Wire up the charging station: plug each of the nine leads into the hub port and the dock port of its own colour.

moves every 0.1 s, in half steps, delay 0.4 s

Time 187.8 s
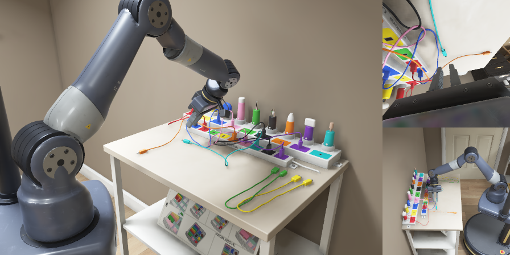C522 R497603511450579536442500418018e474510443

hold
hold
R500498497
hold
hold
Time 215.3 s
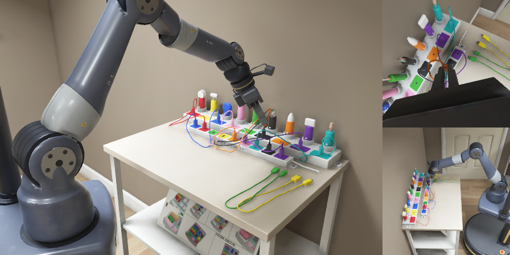C522 R562592489559581501500501400011e471504438

R512536516499506479500
R500518506500502489500
R499510501500500494500
hold
hold
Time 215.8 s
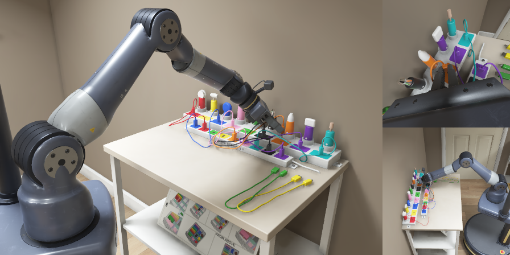C522 R573602498577563495492501400011e478520451

hold
R497504497499502501500
R499512496498502504500
R500512497
R500510497
R499508499
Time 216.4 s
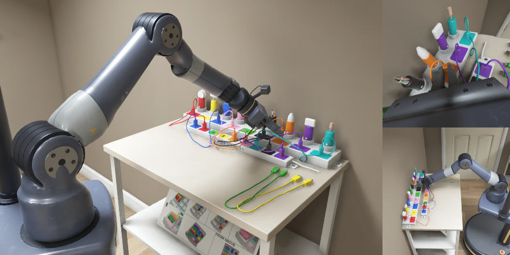C522 R573604498578562494492501400011e478521452

R499510499
R499518499
R499524499
R499530499
R499530499
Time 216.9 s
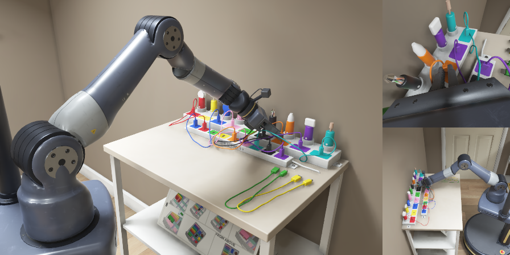C522 R573607498577563494491500400011e479523453

R499532499
hold
hold
R500516497
R500502497501498507512
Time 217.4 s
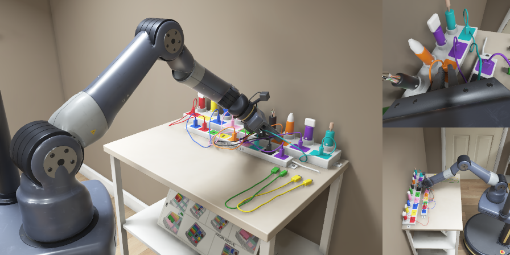C522 R573609498579561493491501400011e479524454

R500498497
hold
R499496499500500500500
R499496499
hold
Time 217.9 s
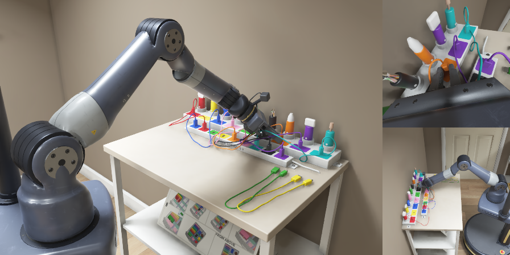C522 R573609498578563494492501400023e479524453

hold
hold
R477480499
R462464500
R465466500501502501500
R483480499501506504500
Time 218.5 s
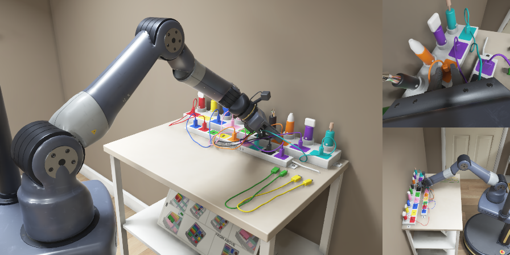C522 R573609498578563494492501400023e479524453

R492478497501516510500
R490468495502526517500
R489464494505532520500
R493464490505532520500
R496466484506532521500
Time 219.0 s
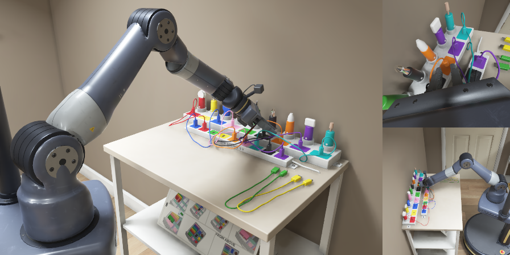C522 R567603498576564492488501401023e475518452

R498470480508532520500
R501472475509532519500
R503476470509532519500
R504480466512532519500
R504484466514532517500
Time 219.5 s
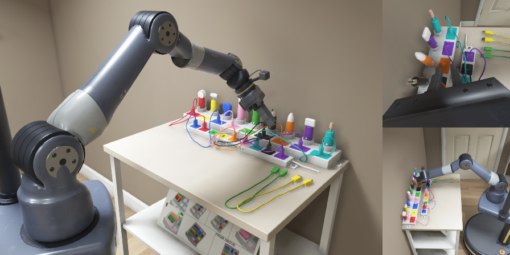C522 R565593496555579475458501409023e477521453

R504488463512534516500
R503494462512534516500
R504494461516532515500
R503494462518532513500
R503496462518532513500
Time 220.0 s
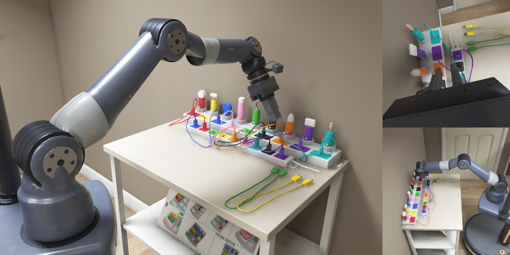C522 R566589489535589471435501424023e484526450

R503498462518532513500
R503498462518532511500
R503498462519532509500
R501498463519532509500
R503498462521532508500
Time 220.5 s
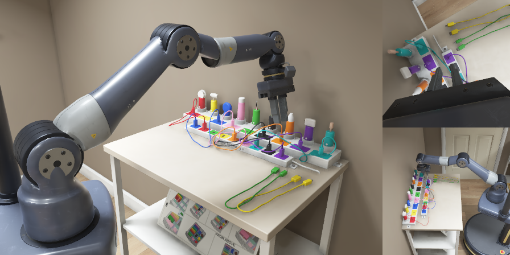C522 R567588479514597478415500447023e490527443

R503498462521532505500
R503500462521532505500
R501500463520532504500
R503500465521532502500
R503502465523532501500
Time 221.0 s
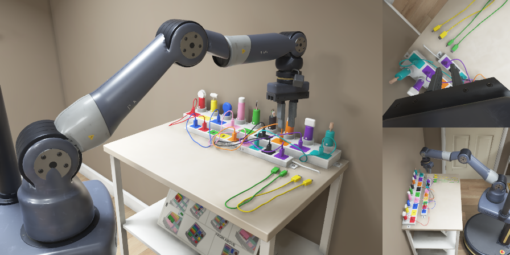C522 R568588469502600494403500475023e493522433

R503504462521532499500
R501508463521532497500
R501510466521532497500
R503514468521532497500
R503520470521532494500
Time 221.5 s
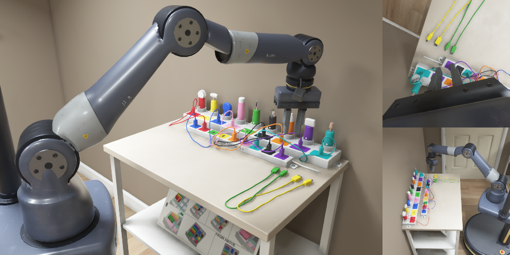C522 R569589459501599516400500508023e491514422

R499524476520532492500
R499526479519532491500
R499530484519532491500
R499532487519532491500
R500532492519532488500
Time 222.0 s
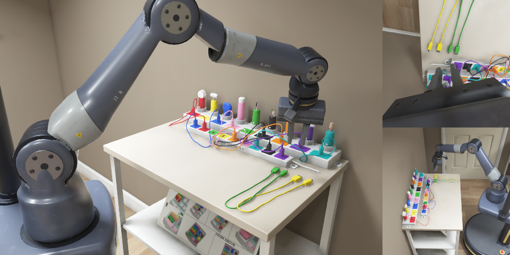C522 R570594451513593533407500537023e487507413

R499532493517532486500
R497532494516532485500
R497530494515530486500
R499522496510524488500
R497514497507516490500
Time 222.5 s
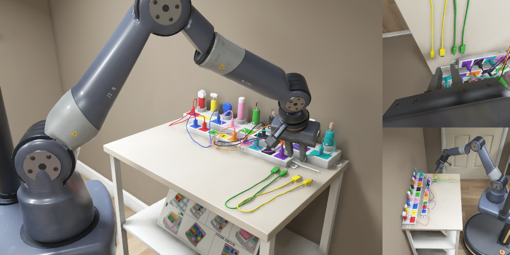C522 R570602448532585542421500561023e484504410

R499506499504510496500
R499502499501504499500
hold
hold
hold
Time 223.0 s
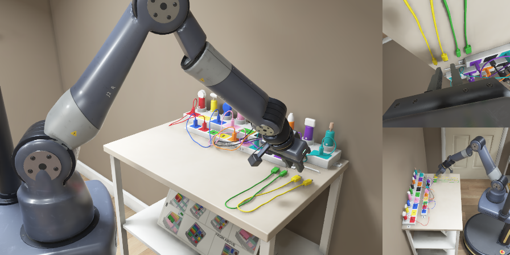C522 R570609448550577541437500577023e484504411

R505516506501502499500
R511534512500502497500
R507536510
R503526503
R499518499
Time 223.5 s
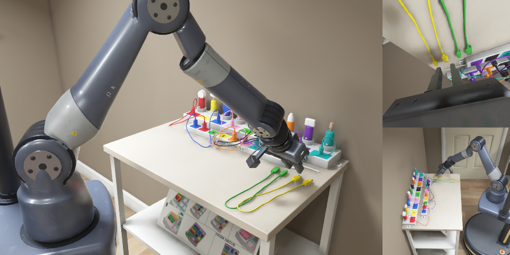C522 R571611449551576541437500578023e485505412

R499512499
hold
R499500499
R499498499500500500477
hold
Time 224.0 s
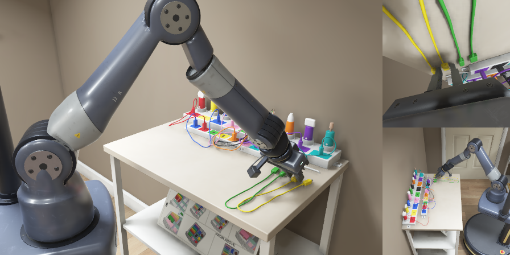C522 R572617450551576541437500578023e489509413

hold
hold
hold
R499492499
R499486499
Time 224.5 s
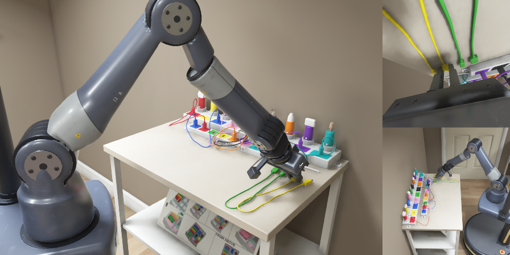C522 R572617450551576541437501578015e489509413

R497476500
R497472500
R499480499
hold
hold
hold
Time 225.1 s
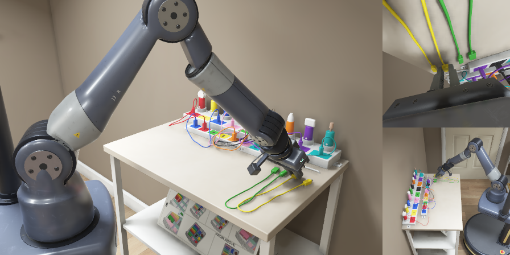C522 R572613450551576541437500578015e487507413

R499488499503502500500
R497476500507504502500
R496462501515508508500
R496450504524512514500
R493444507528514518500
R487446512528512521500
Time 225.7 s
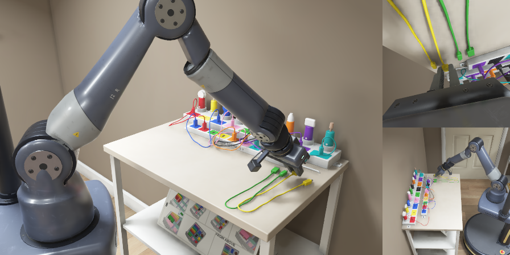C522 R572611450551575541438499579015e485506412

R481450518527510524500
R475456526526510525500
R468464530523508528500
R463472534520506530500
R462478535519506532500
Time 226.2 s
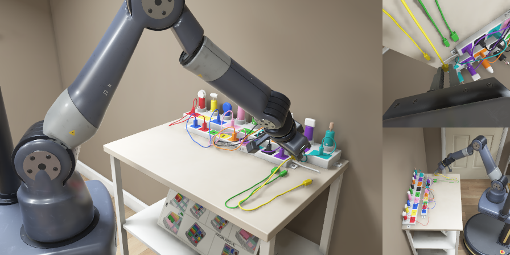C522 R570598452545572552449473582015e480501409

R460484537517506533500
R460486537516506535500
R460490537514506536500
R459492538511504536500
R459492538510504534500
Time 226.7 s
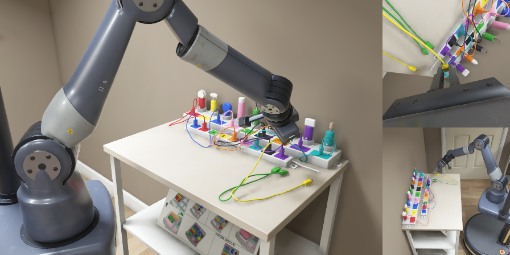C522 R560590462527571565469443576015e478499409

R459494538509504536500
R459496538506504536500
R460496540504504537500
R460496540501504537500
R460498540500504535500
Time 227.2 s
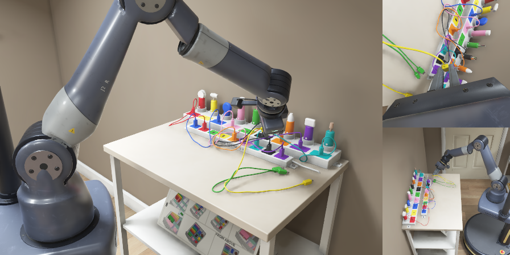C522 R549588472507570571494429570015e478500412

R460498540499502534500
R463498542496502534500
R463500542493504534500
R466498543493504531500
R467498544493502531500
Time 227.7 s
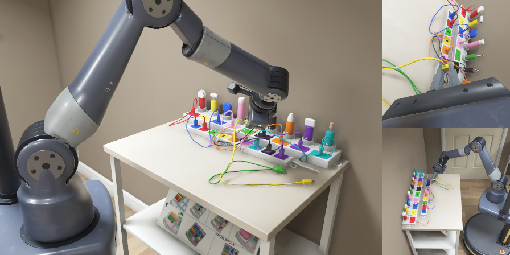C522 R540588482488568572518430569015e480503418

R469500546492502529500
R471502548489504526500
R477504549488504525500
R480510549488504525500
R487518548488504525500
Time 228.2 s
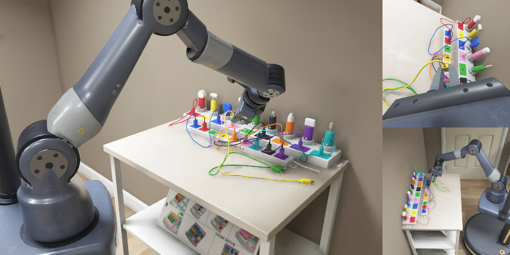C522 R530588496467566568541446573015e483508425

R494526544485506525500
R500536535482510525500
R505544526482512525500
R506548516481514526500
R505548509481514526500
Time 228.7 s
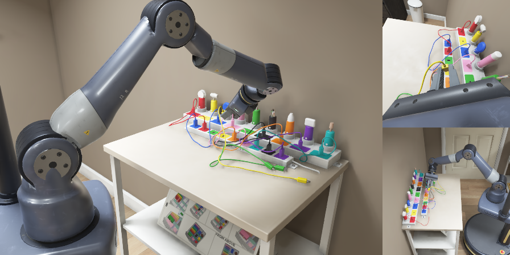C522 R526592509454565560555467577015e488518435

R501534504484510521500
R500520500490508512500
R499510499493504507500
R499502499497502503500
hold
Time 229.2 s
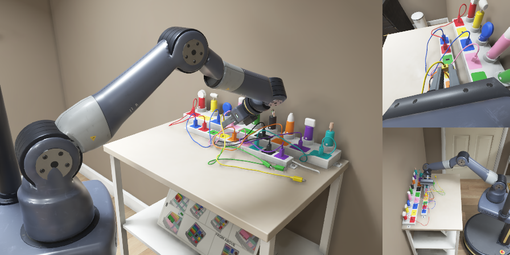C522 R527604514445564555568495573015e495532441

hold
R500498497500500500500
hold
hold
hold
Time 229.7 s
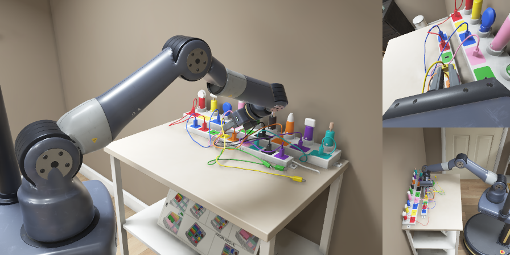C522 R527605514445564554569500572015e495533442

R497506497
R500514497499502499500
R500512500
R498502504
R495498513
R495498518
R497498514
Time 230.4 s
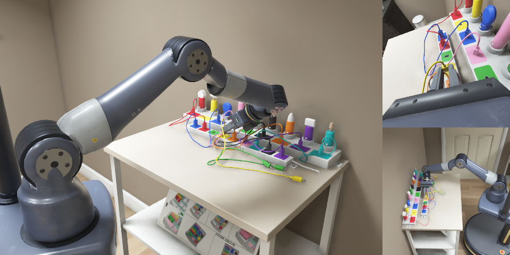C522 R528607514445564554570500571015e495534442

R498498504
R499498493
R501498486
hold
R500498494
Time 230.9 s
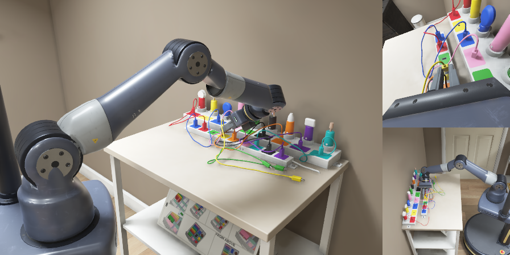C522 R527608517445564554570500571015e495536444

R499498496
hold
R499504499
R499510499
R499516499
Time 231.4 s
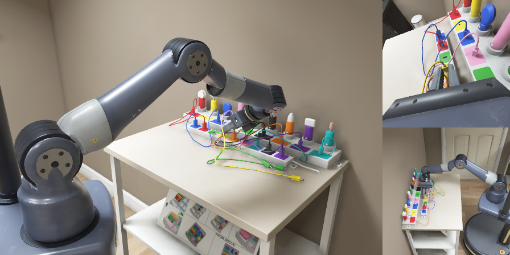C522 R527608516445564554570500571015e495535443

R499524499
R497530497
R497536497
R497534497
R497530497
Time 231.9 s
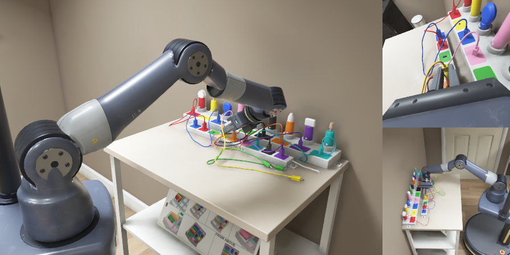C522 R527609515445563555570499572015e496536443

hold
hold
hold
R497514497
R497502497493500498512
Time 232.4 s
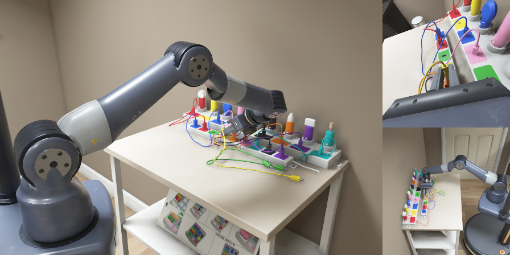C522 R528610516445562555570499571015e496537443

R497498497
hold
hold
hold
hold
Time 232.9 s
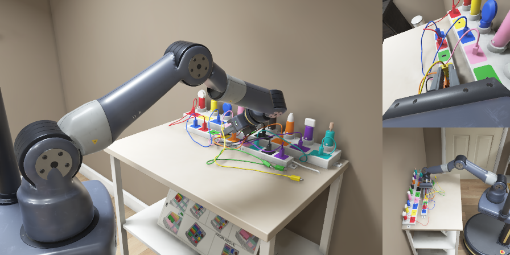C522 R528610515445564554570500571021e496536443

hold
R513480485
R526464473
R525464474499500499500
R513470482496500496500
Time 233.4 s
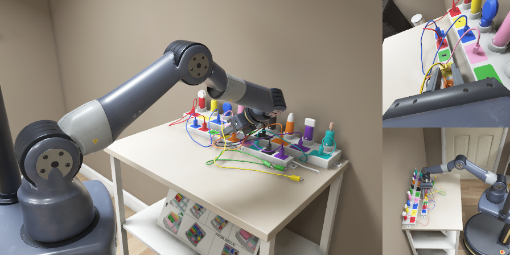C522 R527610515445564553570500571027e496536443

R509460486486500488500
R511448482477500481491
R512442478473500476500
R512448472473500476500
R515456464471500475500
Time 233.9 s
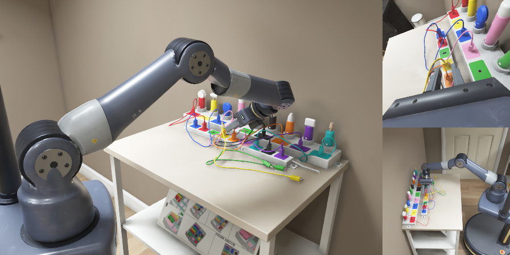C522 R533601510448569550570501571027e495532440

R520466454471500475500
R523478446471500475500
R523490443473498476500
R522494441470498476500
R522496441470500476500
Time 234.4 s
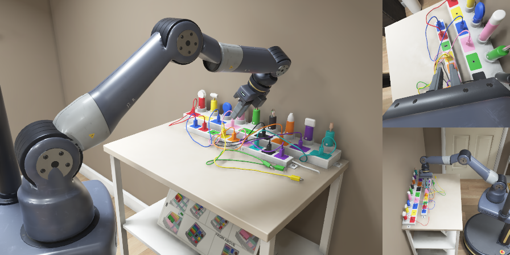C522 R537589502466589529571504570018e488520439

R523498443471500475500
R523500443471498475500
R523504443470498476500
R521506443470498476500
R519518447470498476500
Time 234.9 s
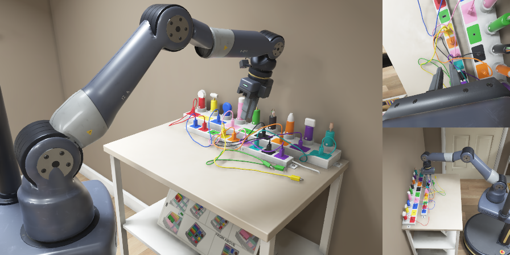C522 R543588488485599506572507569018e483514438

R516530455470498476500
R512542469471500478500
R506546480471500478500
R500538492477500484500
R499522496483500488500
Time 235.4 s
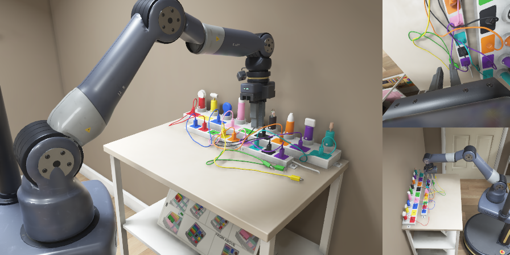C522 R549591474507597478573510568018e480512439

R500512497490500493500
hold
R499500499
hold
hold
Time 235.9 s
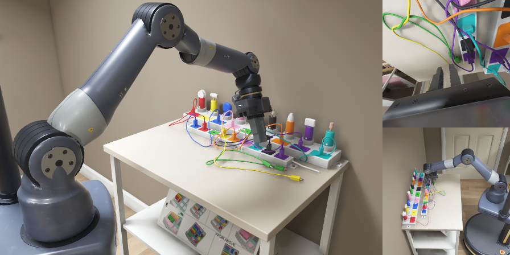C522 R550601470521588458575513565018e479516445

hold
R499492499501498499482
R497486503503494500500
R492482512507484505500
R488482525510474507500
R485486531511468509500
R485492533512468510500
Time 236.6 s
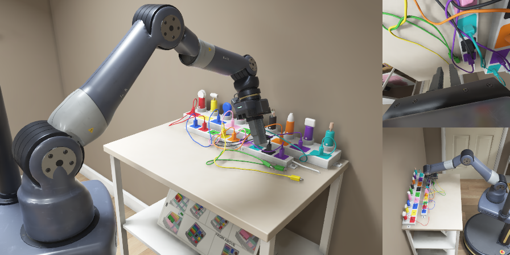C522 R550600470523588458574512566009e479515444

R486496532512468510500
R485496533512466510500
R485496533510466510500
R486496532508466512500
R486496535508466512500
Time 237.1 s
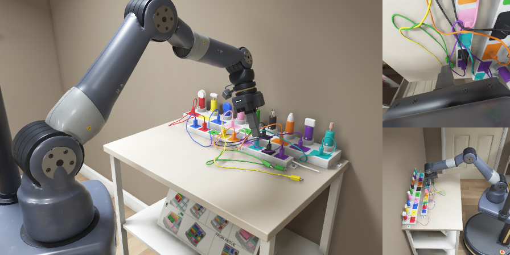C522 R547597479524593474551510585000e475510442

R486496535508468512500
R485496533508466512500
R486496532507466510500
R485494533505466512500
R485496533504466513500
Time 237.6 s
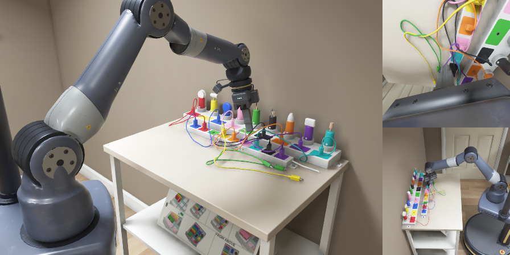C522 R543597489520597489521507598000e474509442

R485498533502466511500
R485498533501466510500
R485496533501466510500
R486496532501466510500
R486498532501466510500
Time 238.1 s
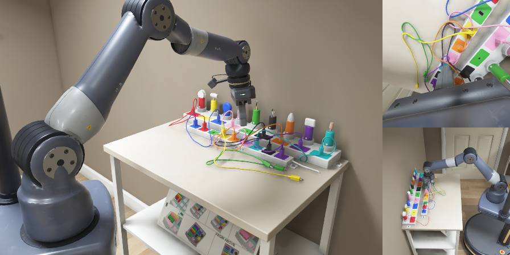C522 R540596498512599498488503599000e475512445

R485500533498466510500
R485504533498466510500
R485510531497466508500
R488520522495466507500
R491524514495468507500
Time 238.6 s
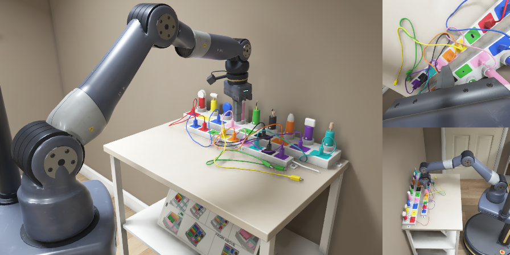C522 R536596507503600501460501592000e477518450

R494522505497474506500
R496512498498482504500
R497506497499490501500
R499500499500496500500
R499498499500498500500
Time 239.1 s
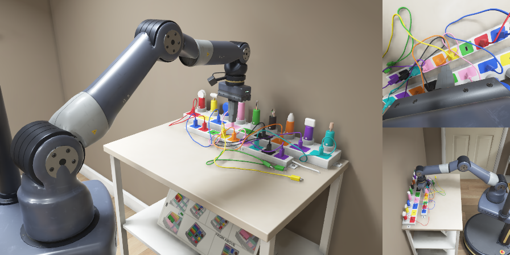C522 R533600514496600496434500575000e479527456

hold
hold
R495510494
R490522493501498501500
R489526491
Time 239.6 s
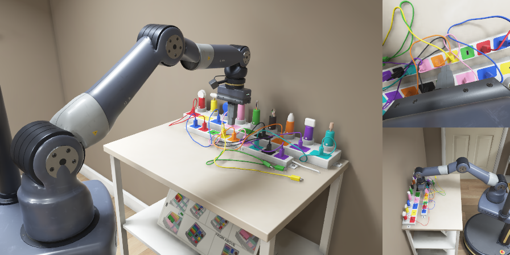C522 R533602514495600495429500570000e479528456

R490524490
R493528493
R496532496
R497526497
R499514499
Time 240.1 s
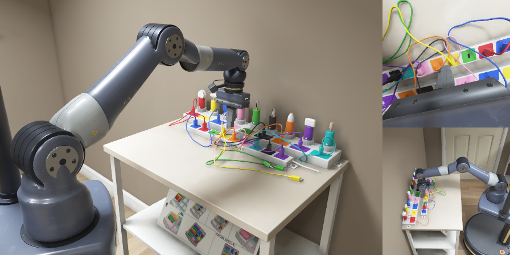C522 R531607513495600496428499569000e479527456

R501506499
R506502503
R512500510
R516500518
R512498516
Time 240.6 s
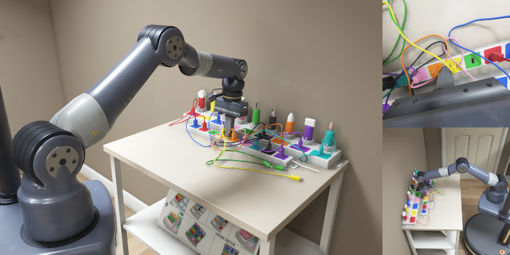C522 R531613513495600496428499569000e480529457

R501498510
R488498511
R483498514
R481498515
R484498512
